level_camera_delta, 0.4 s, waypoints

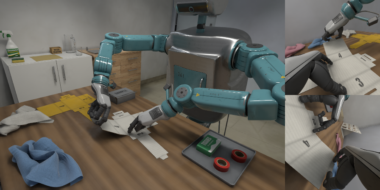R -169 345 525, -45 83 -33, 57 -2 -82, 21, tips 17 22 107, 17 71 108, 6 45 63. L 4 394 571, -30 84 44, 83 0 56, 56, tips 18 2 125, 16 -95 126, 6 -44 73. Base. Camera 408, 1 40 91, 100 -3 0

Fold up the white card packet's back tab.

R529460519488500518485t500509498i501491496m500500500 L501508502499499499499t497499500i499501500m500500500 B500500500
